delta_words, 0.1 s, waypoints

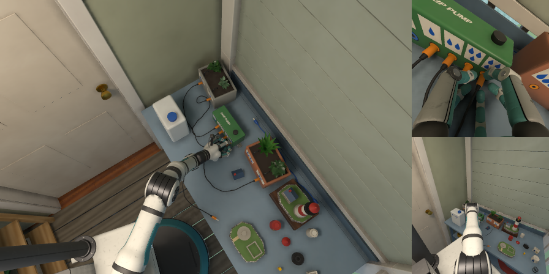R 50 1439 440, 67 54 50, 34 38 -86, 32, tips 0 -24 147, 23 -7 146, 14 19 147, -14 20 147, -26 -8 147. Base. Camera 1474, -4 95 32, 100 4 0

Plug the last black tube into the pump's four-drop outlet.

R down 1 close 9t500505500i496501500m497496500r502496500l505502499 B500500500
